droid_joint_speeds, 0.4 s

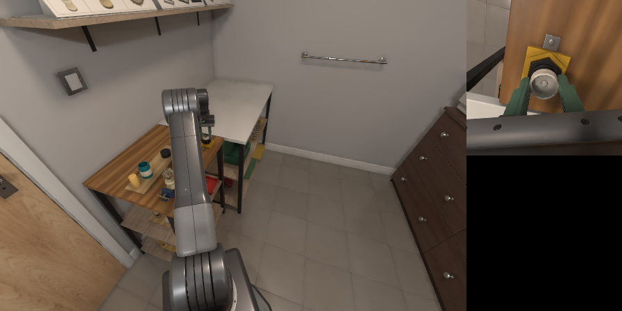R joints 6 65 37 0 78 11, 761 -144 60, 0 -1 -100, 30 95 -1, 37. Torso joints 398. Base. Camera -87 -27 648, 72 -24 -66, -31 -95 0

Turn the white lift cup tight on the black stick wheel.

[0.00, 0.00, 0.01, 0.00, -0.01, 2.11, 0.74, 0.000, 0.000, 0.000, 0.000]
